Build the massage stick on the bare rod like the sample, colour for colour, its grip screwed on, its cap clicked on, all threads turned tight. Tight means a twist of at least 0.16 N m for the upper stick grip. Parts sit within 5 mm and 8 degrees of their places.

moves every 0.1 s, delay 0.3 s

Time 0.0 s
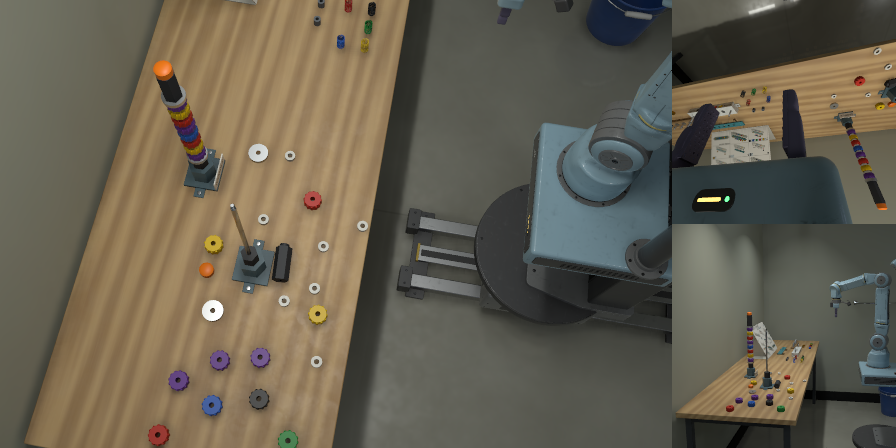C570 R583776458500600500483500401072e652711416

hold
B501500503
B505500511
B510500522
B515500534
B519499544
B524498553
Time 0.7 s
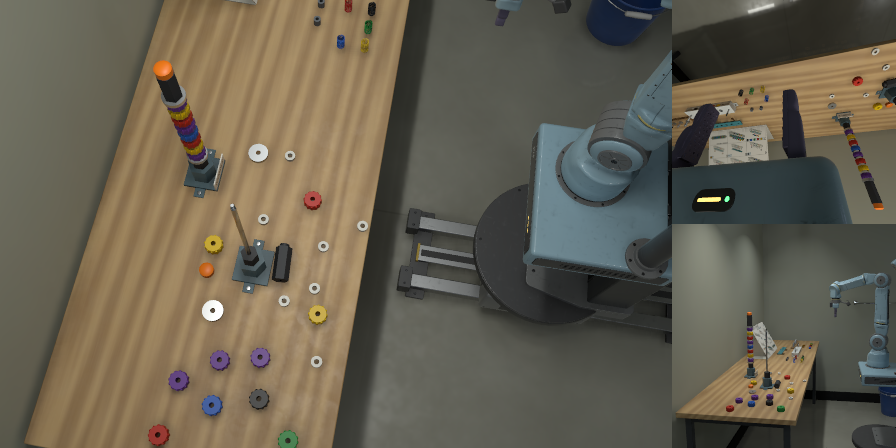C570 R579776456499600500487500401072e650711416

B528498561
B531496568
B533493573
B535492577
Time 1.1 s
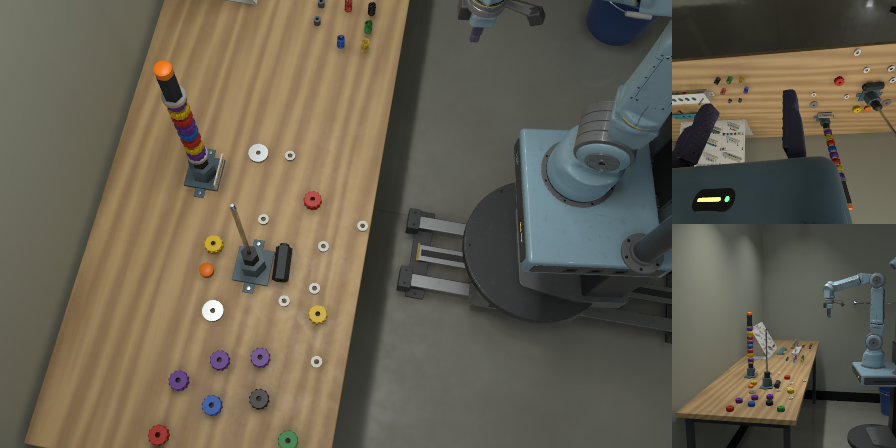C570 R564776444499600500502500400072e640711415

B535490579
B534487578
B533485577
B531484575
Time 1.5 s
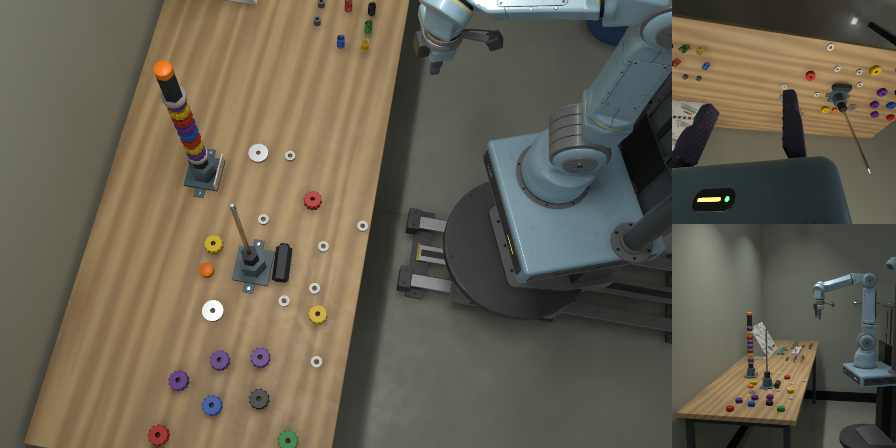C570 R544776425500600500525501403072e625711415

B528484571
B524484563
B520485556
B516487547
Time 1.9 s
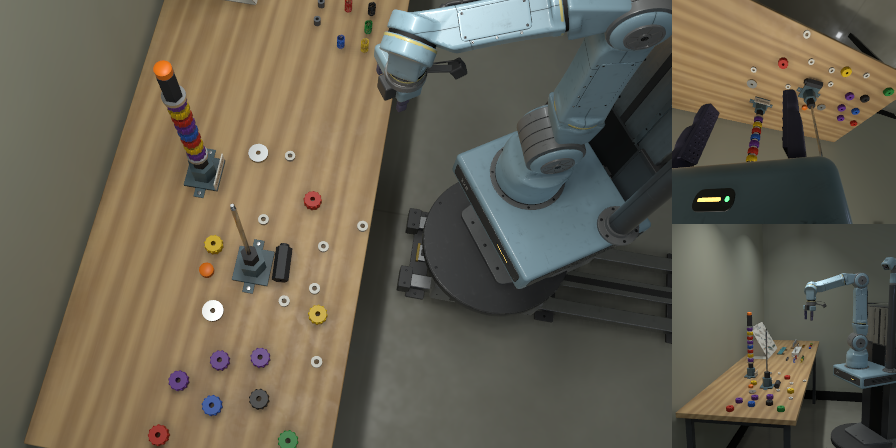C570 R530776407499600500546500411072e611711415

B507493537
B501498527
B499501516
hold
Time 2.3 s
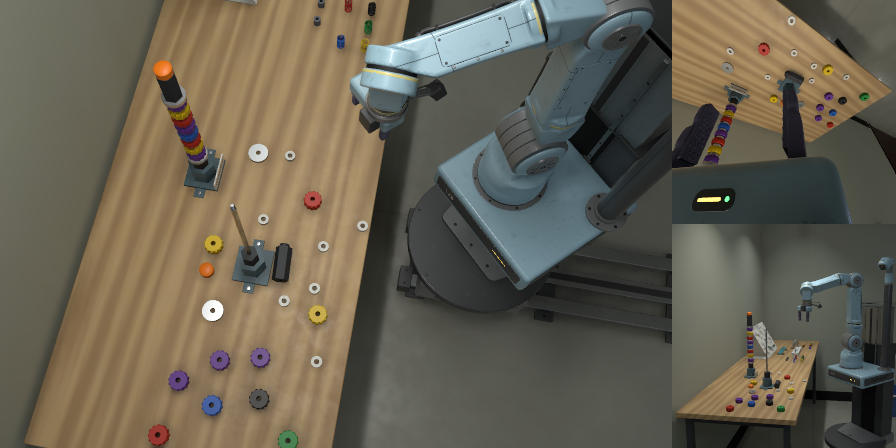C570 R524776395500600500558500419072e604711415

hold
hold
hold
R496506503500495501484
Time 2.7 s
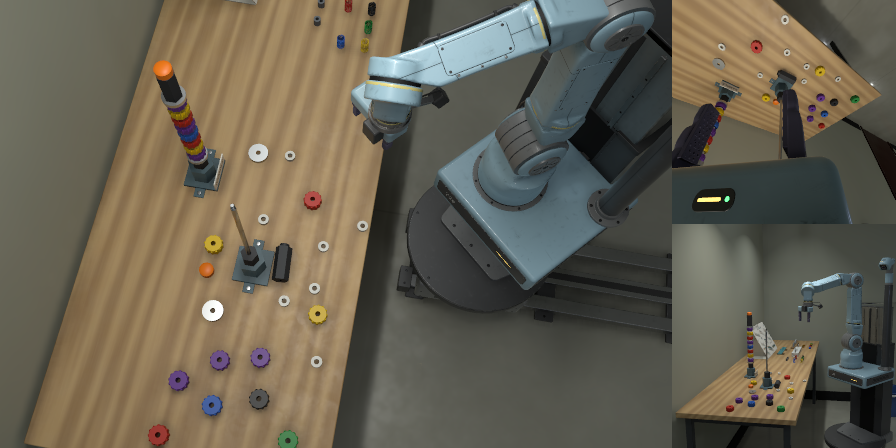C570 R526776393499600500561500421072e604711414

R491513507500490503500
R483523512501483506500
R478530516502476508500
R474534519502473509500
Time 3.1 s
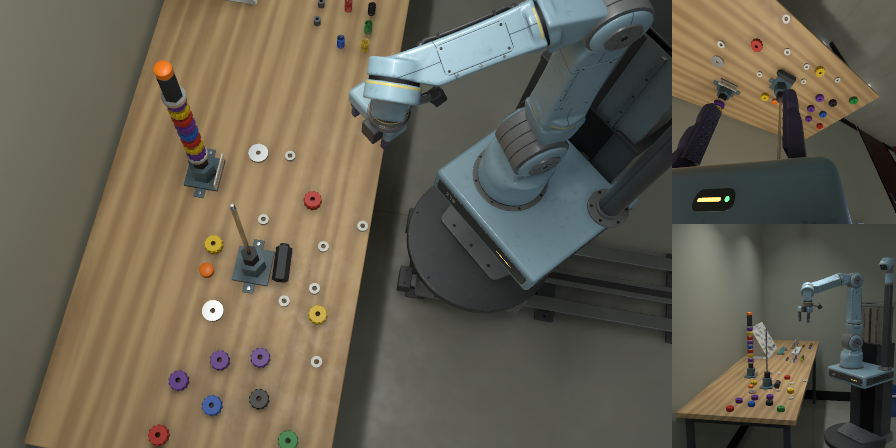C570 R524778394497600500566502425059e603711414

R473535520503472510500
R474535520505472510500
R474535519506472510500
R473535519506473510500
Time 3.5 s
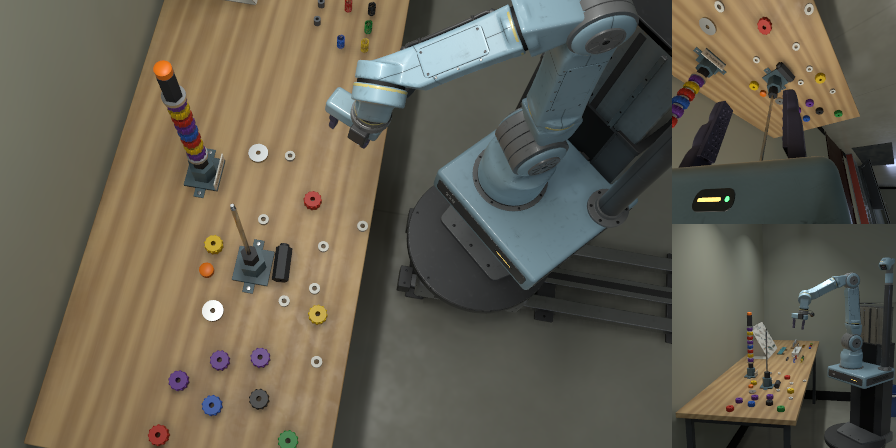C570 R513792402485599500589514456056e596711413

R473535520507473510500
R474535520508473510500
R474534520509473510500
R474534520510474510500
